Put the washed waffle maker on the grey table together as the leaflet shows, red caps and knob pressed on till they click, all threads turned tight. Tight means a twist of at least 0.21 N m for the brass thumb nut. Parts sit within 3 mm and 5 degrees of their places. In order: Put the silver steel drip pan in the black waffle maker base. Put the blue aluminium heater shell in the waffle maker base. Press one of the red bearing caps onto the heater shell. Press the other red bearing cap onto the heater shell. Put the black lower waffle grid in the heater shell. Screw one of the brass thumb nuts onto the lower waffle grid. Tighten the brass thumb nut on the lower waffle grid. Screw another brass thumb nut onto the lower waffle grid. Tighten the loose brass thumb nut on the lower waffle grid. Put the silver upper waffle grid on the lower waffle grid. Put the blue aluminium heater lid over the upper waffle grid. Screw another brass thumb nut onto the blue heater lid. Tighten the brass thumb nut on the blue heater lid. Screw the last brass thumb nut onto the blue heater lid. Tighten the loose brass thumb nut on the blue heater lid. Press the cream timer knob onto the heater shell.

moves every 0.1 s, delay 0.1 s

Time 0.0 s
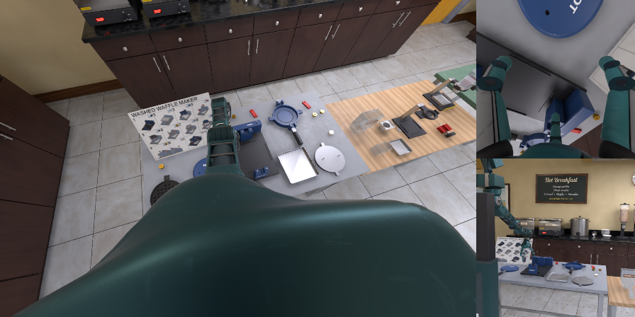C565 R483690360500600500469500595148t500416653i573542653m427542653e486608316

hold
Rt500498499i502501499m498501499
Rt500491495i508505495m492505495
Rt500483489i515509490m485509490
Rt500479486i519511487m481511487
Rt500483487i515509488m485509488
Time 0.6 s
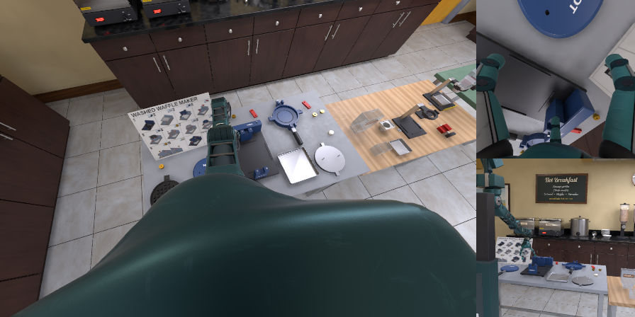C565 R483690360500600500469500595148t500404645i582548647m418548647e486608316

hold
Rt500497496
Rt500500499
Rt500504503i499500500m501500500
R500498507503499500500t500510508i494497504m506497504
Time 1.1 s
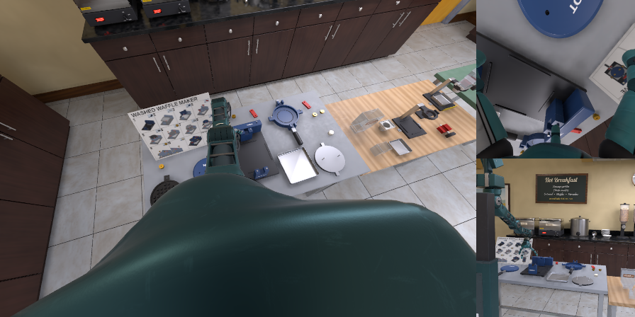C565 R483690360500600500469500595148t500391635i593554638m407554638e486608316

R500496517509498501500t500513511i490494508m510494508
R504492526514496501500t500511508i489494508m511494508
R511489532518494501500t500510507i492495506m508495506
R519486530517492499500t500510506i490494507m510494507
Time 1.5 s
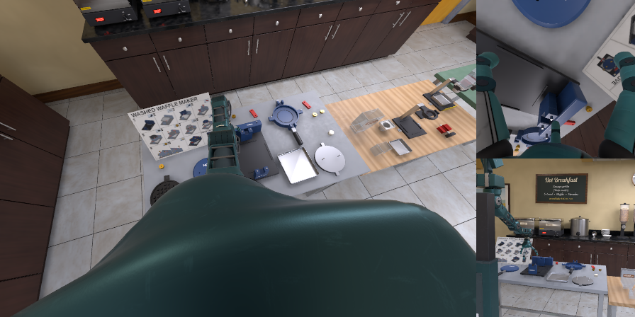C565 R483689367499599511466489593148t500403645i585549645m415549645e487612314

R527487520512490497500t500508505i489494506m511494506
R538488509507488494500t500508504i490494505m510494505
R548491500504487492500t500507502i490494502m510494502
R553493493502486491500t500507501i491495501m509495501
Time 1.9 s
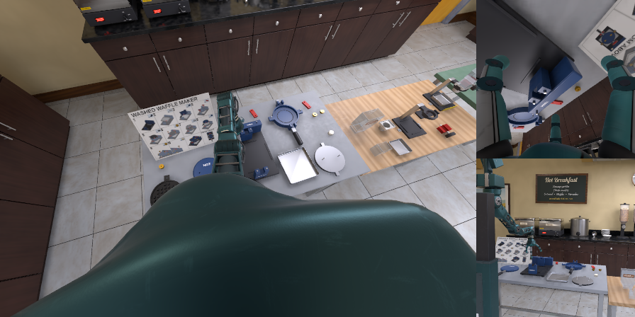C565 R494683376499596529452474584148t500414651i573542652m427542652e491618309

R554495487501487491500t500506500i489494500m511494500
R552498482499488492500t500506500i489494500m511494500
R550501477497490493500t500508500i490494500m510494500
R548503472496491494500t500509500i489494500m511494500
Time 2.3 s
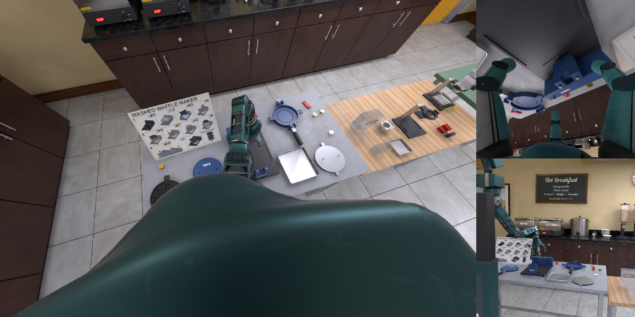C565 R517681372504595531434480572128t500423652i561535652m439535652e499625301

R545505468495493496500t500509500i489494500m511494500
R543508465495494498500t500509500i489494500m510494500
R542510464495494500500t500509500i489494500m511494500
R542511464497493501500t500509500i489494500m511494500
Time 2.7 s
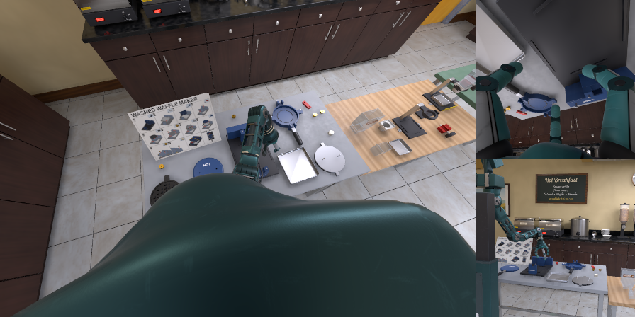C565 R537683359506597525425488565102t500434653i548528652m452528652e506631292

R544512466499491500500t500509500i490494500m510494500
R545514469501489500500t500510500i490494500m510494500
R546514471503488500500t500510500i490494500m510494500
R547514471505487499500t500511500i490494500m510494500
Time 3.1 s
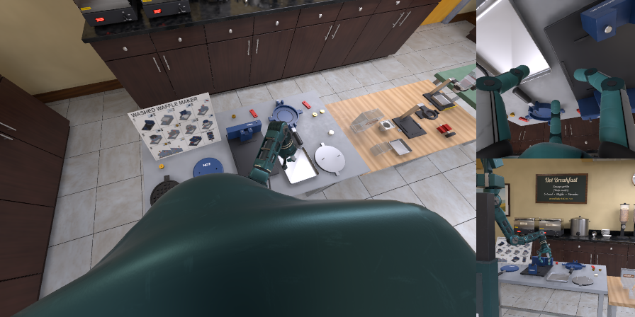C565 R556688345501597523417488555076t500445653i536521652m464521652e512636282

R547515470505487499500t500512500i490494500m510494500
R545516469505487500500t500512500i490494500m510494500
R544516468505487500500t500512500i496497500m504497500
R541517467505487500500t500512500i495497500m505497500
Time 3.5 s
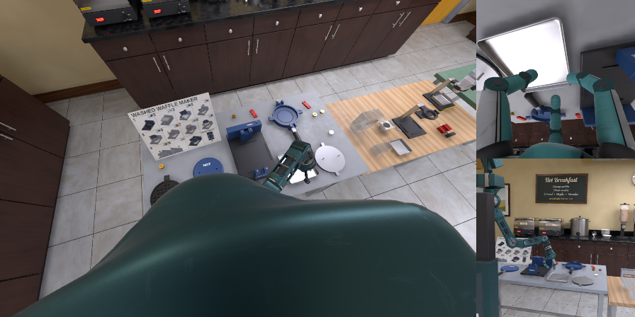C565 R575694333496595529408485537048t500459653i525514653m475514653e519638272

R539517467505488500500t500512500
R532516472504490500500t500501499i497499499m503499499
R522513479503493500500t500509497i486492494m514492494
R512508488t500503500i499500500m501500500
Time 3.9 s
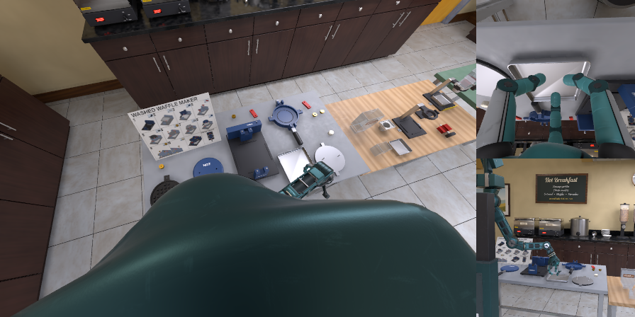C565 R592702320489593534404481519033t500472652i520512652m480512652e526637267

Rt500503501i502501501
R500500500t500501502
hold
Rt500502500
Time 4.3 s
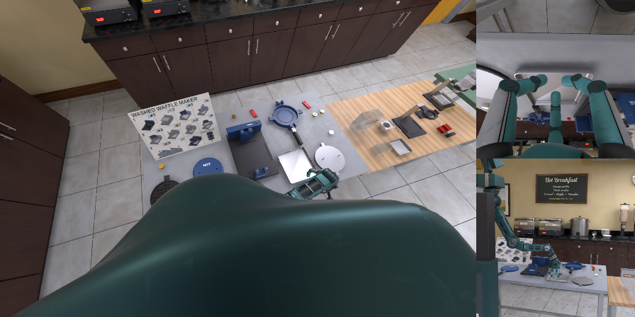C565 R595704317488593535403481516028t500475653i518511652m482511652e529636266

hold
hold
R500510505500499500500
R500520508
R500524507
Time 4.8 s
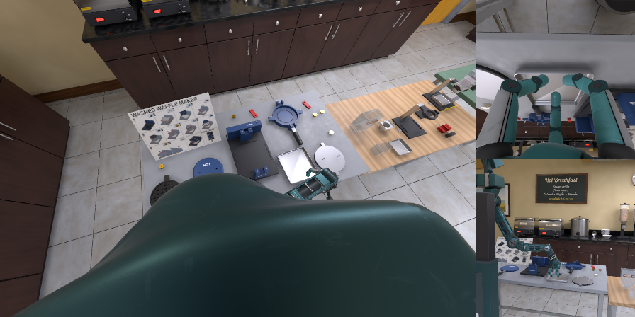C565 R595705318488593535403481516028t500477653i519511652m481511652e529636266

R501524503
R501519501
R500514500
hold
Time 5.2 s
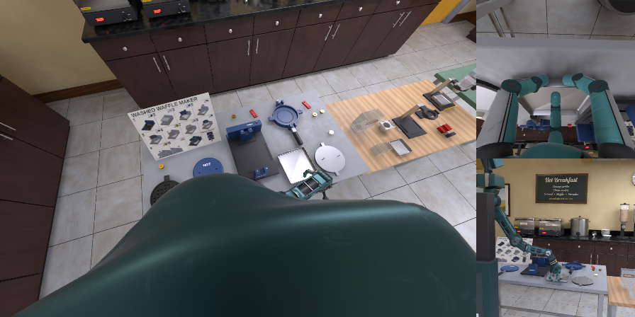C565 R595715319487593535403481515028t500477653i519511652m481511652e533633269

R499502500500500500500
hold
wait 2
Rt500498501
hold
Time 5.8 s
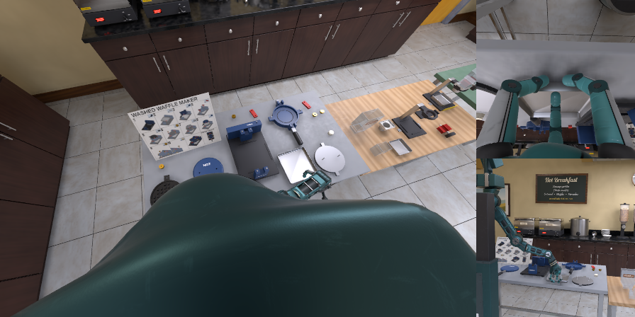C565 R595716320488593536403482515028t500478652i519511652m481511652e534633270

hold
Rt500504500i496498500m504498500
hold
Rt500504500m504498500
Rt500504500i496498500m504497500
Rt500504500i496498500m504498500
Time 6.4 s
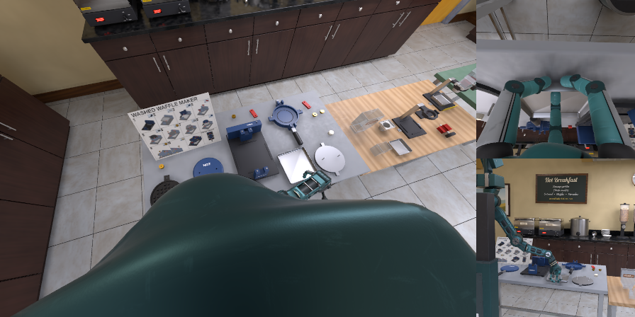C565 R595716320488593535403482515019t500483652i516509652m484509652e534633270

Ri496498500m504497500
Rt500504501i496498500m505497500
Ri496498500m502499500
Rt500504500i496498500m500500499
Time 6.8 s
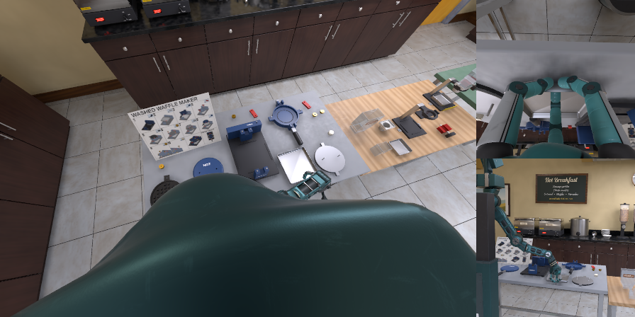C565 R595717320488593535403481515010t500488652i512507652m488507653e534633270

Rt500505500i496498500
Rt500505500i496497500
R500500500t500505500i495497500
Rt500502500i497498500
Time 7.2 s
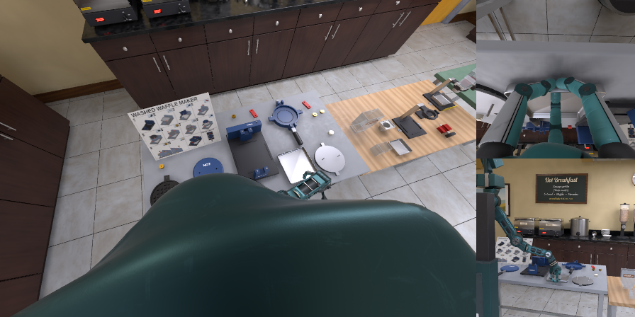C565 R595717320488593535403481515005t500492653i508505653m487508653e534633270

Rt500512493i484491489m517490491
Rt500524483i471483474m531482477
Rt500531474i462478459m539478463
Rt500529477i463479461
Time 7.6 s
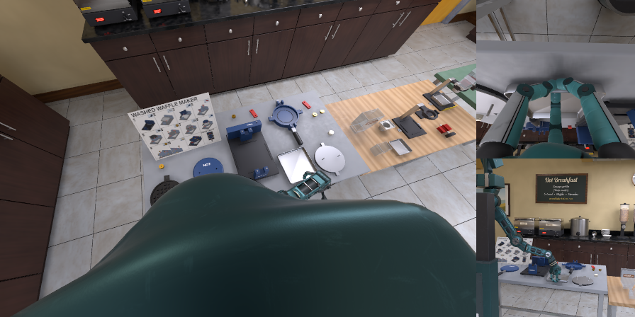C565 R595717319488593535403481515001t500496651i507504652m488507652e534633270

Rt500529477i463478461m538478464
hold
hold
hold
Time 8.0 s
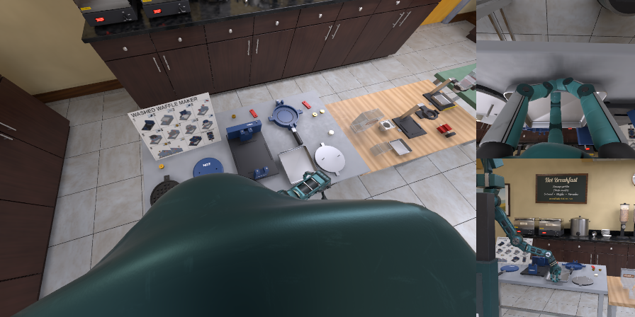C565 R595717319488593535403482515000t500496650i506504652m490506651e534633270

R500491500
R500481500
R500469500
R500460500
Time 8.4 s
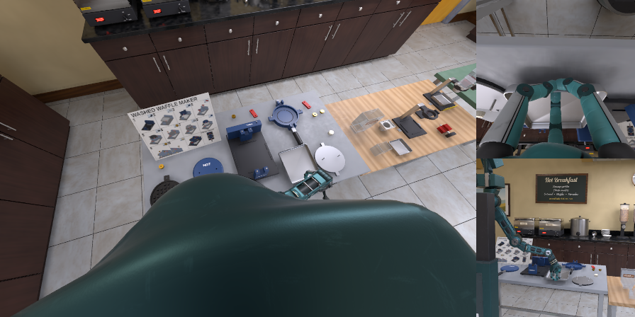C565 R595712319488593535403482515000t500496650i506504652m490506651e532634269

R500455500
R500453500
R500453500
R501453500
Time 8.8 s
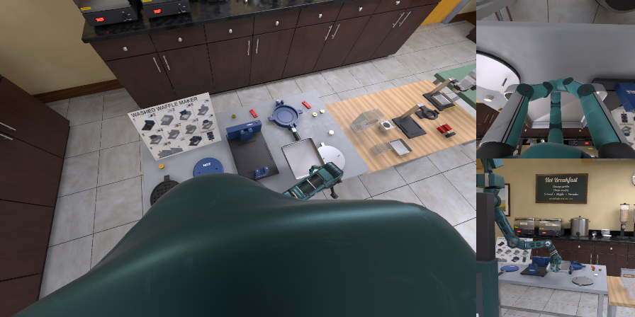C565 R595693319488593535403482516000t500496650i506504652m490506651e529636267

R501453500
R501453500
R500453500
R500455500m530483471
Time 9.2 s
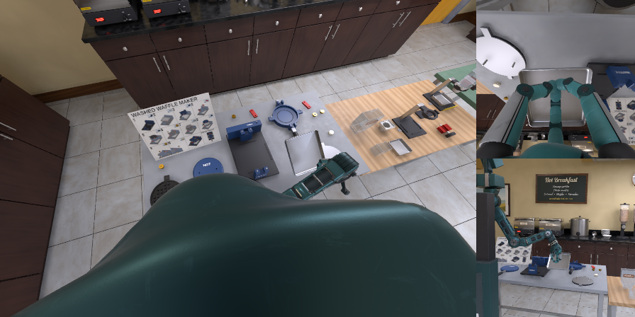C565 R595673319488593535403482515000t500496651i506504652m495503648e530635268

R501455500
R501463500
R500482500m531482470
R500496500
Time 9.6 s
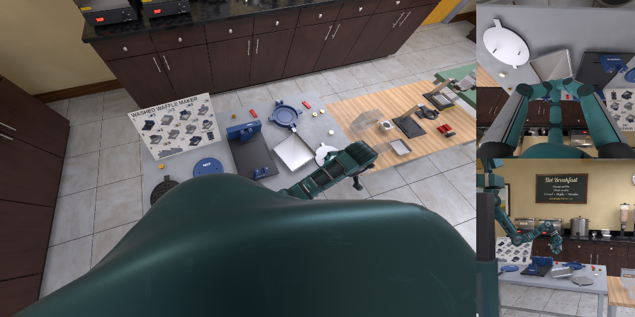C565 R595656319488593536403482515000t500495651i506503652m495503648e535632271

Rt500500502i498499501m497502504
Rm498501504
Rt500500501i499499500
Rm502499501
Rm504498500
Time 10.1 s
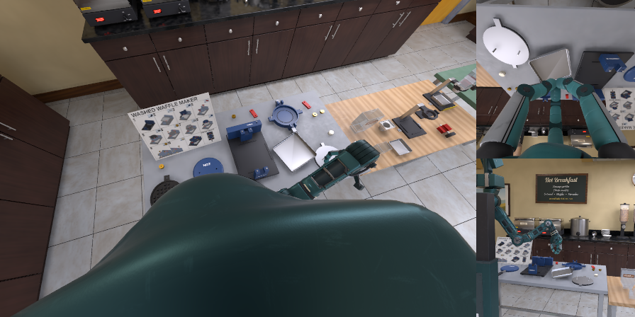C565 R595656319488593535403481515000t500493654i508504654m492505653e536631271

Rt500505497i493496496m504498497
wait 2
Rm503498498
hold
Rt500501498i496498497m501499499
Rt500492500i505503499m494503500
Rt500485500i512507500m489507501
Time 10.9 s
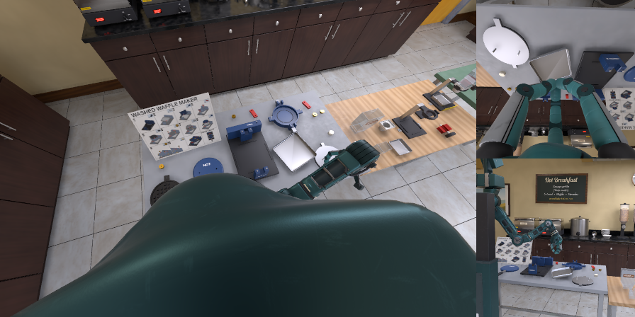C565 R595656319488593535403481515000t500493653i507504653m492504652e536631271

Rt500484500i513508500m488507501
Rt500490500
hold
Ri502501500
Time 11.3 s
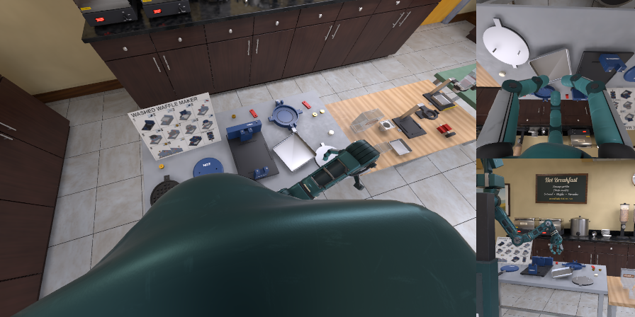C565 R595656319488593535403481515027t500477652i519511653m481511652e536631271

hold
Rt500501500i499500500
hold
Rm501500500
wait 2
B499500497
B498500491
B496500482
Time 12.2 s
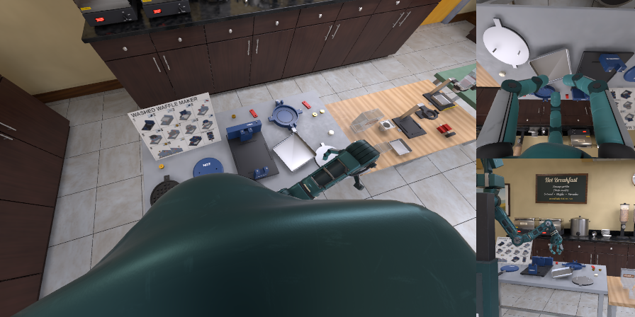C565 R595656319488593535403481515029t500477652i520511653m480511653e536631271

R500499499 B494500473
B491500464
R501500498 B489500456
B487501449
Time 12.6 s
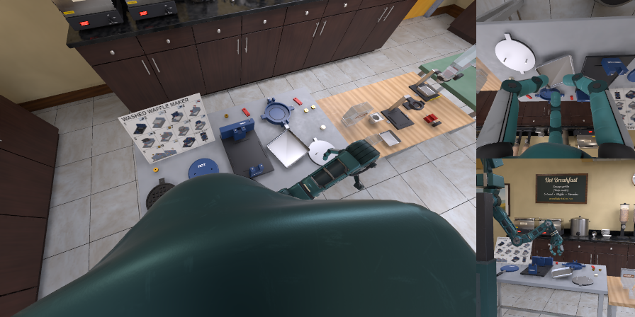C565 R595656319488593535403481515029t500477652i520511653m480511653e536631271

B486501442
B485501437
B483501432
B482501427
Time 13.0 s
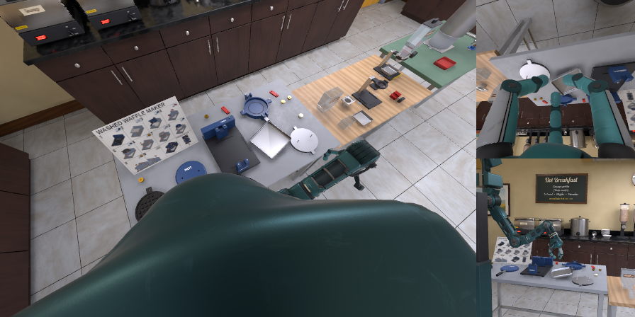C565 R595656319488593535403481515029t500477652i520511653m480511653e536631271

R500499499 B481501422
B480502419
B480502417
R500500499 B479502416
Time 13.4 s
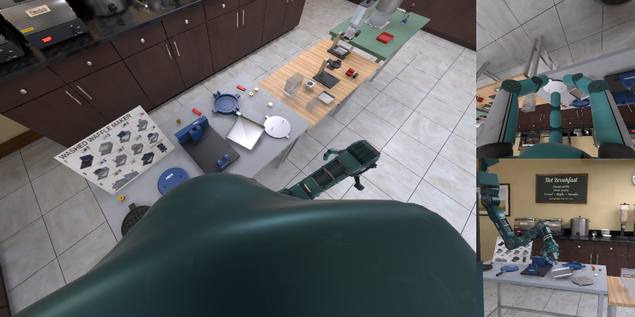C565 R595656319488593535403481515029t500477652i520511653m480511653e536631271

B479502416
B479502417
B480502418
B481502420
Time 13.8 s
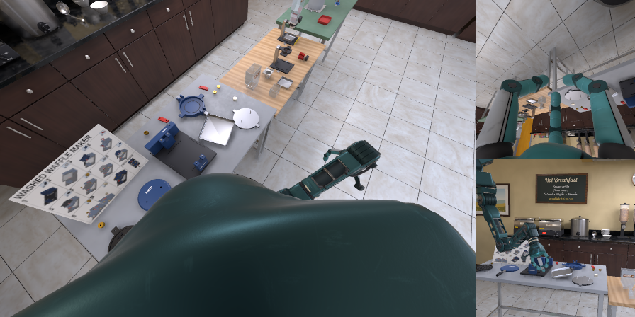C565 R595656319488593535403481515029t500477652i520511653m480511653e536631271

B482502425
B482502429
B483501434
B485501439
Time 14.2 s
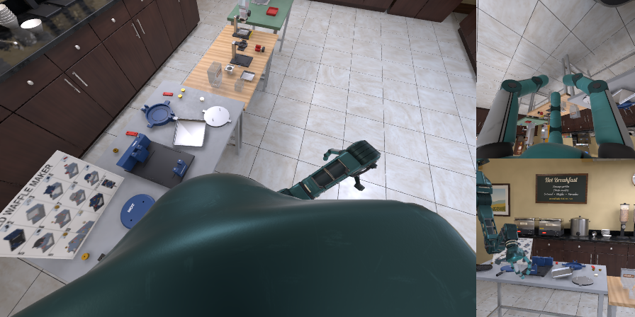C565 R595656319487593535403481515029t500477652i520511653m480511653e536631271

B487501444
R499499501 B488501450
B490501459
R499500501 B492501467
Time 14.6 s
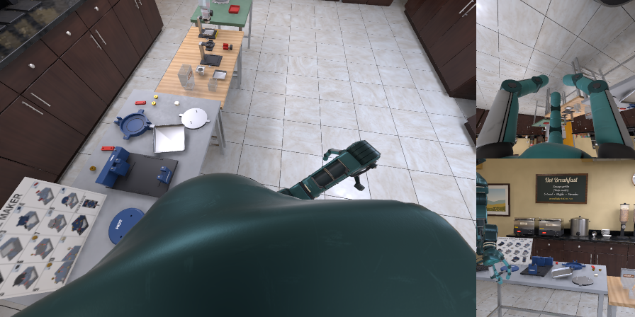C565 R595656319487593535403481515029t500477652i520511653m480511653e536631271

R499500501 B494501475
B496501483
R499500502
B504501497
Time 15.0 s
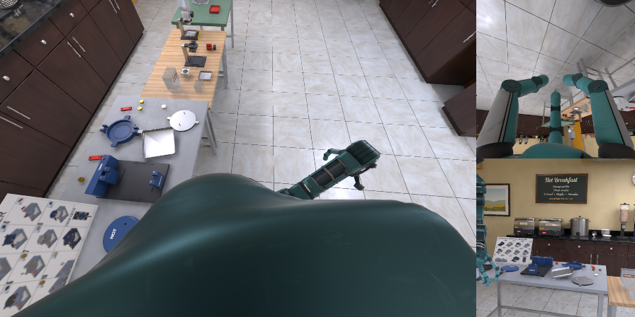C565 R595656319487593536403481515029t500477652i520511653m480511653e536631271

R499500501 B513501498
B524501496
B535500493
B545500490
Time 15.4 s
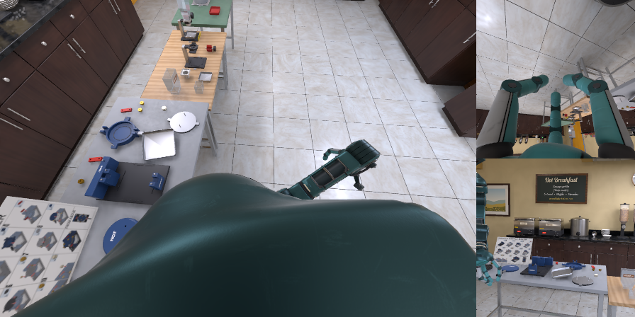C565 R595656320487593536403481515029t500477652i520511653m480511653e535631273

B553500491
B559500491
B564499490
B568499489
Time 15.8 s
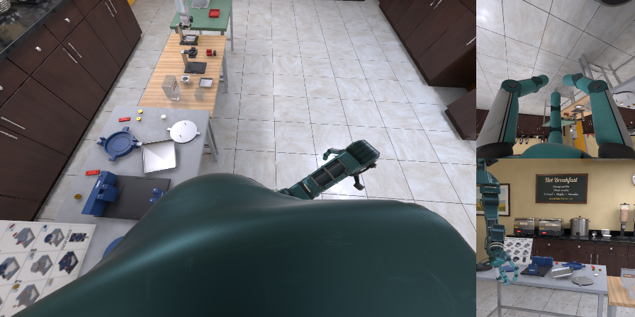C565 R595656319488593535403481515029t500477652i520511653m480511653e536631271

B569499491
B568499492
B566499492
B562499493
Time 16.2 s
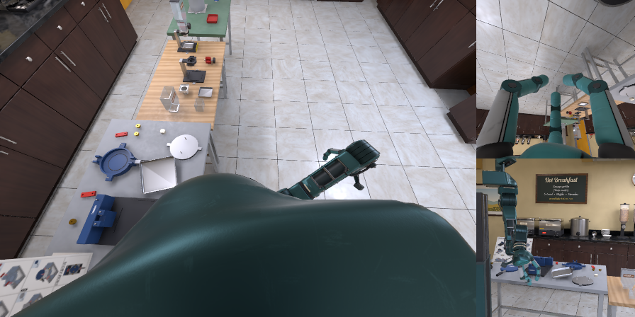C565 R595656319488593535403481515029t500477652i520511653m480511653e536631271

B556499494
B548499495
B539499496
B529499498
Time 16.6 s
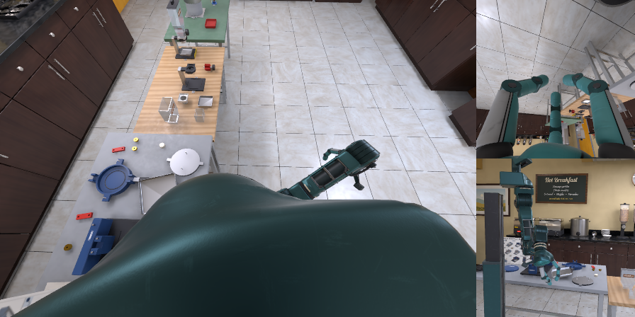C565 R595656319488593535403481515029t500477652i520511653m480511653e536631270

B519499500
hold
B504499508
B506499520
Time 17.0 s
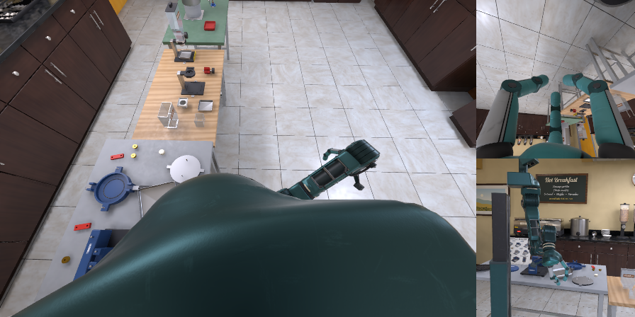C565 R595656319488593535403481515029t500477652i520511653m480511653e536631270

B512499534
R498501504 B517500546
R497501506 B522500557
B526500566
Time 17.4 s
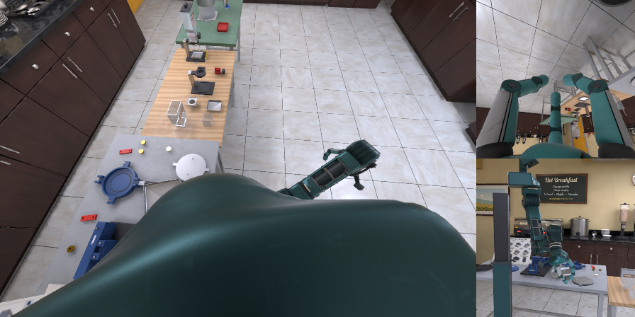C565 R595656320487593536403481515029t500477652i520511653m480511653e535631272

B529501573
R499499499 B531501580
B532502583
B531502583
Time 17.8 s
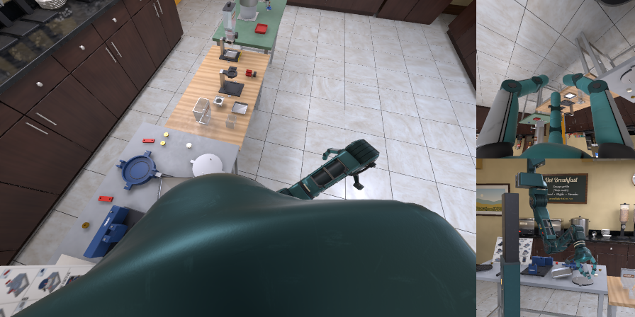C565 R595656320487593535403481515029t500477652i520511653m480511653e535631271

B531502581
B529502575
B526501568
B523501560
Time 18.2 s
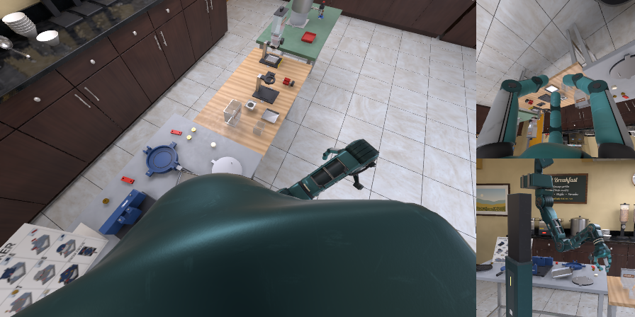C565 R595656320488593535403481515029t500477652i520511653m480511653e536631271

B519501549
B514501537
R501500498 B509500523
hold
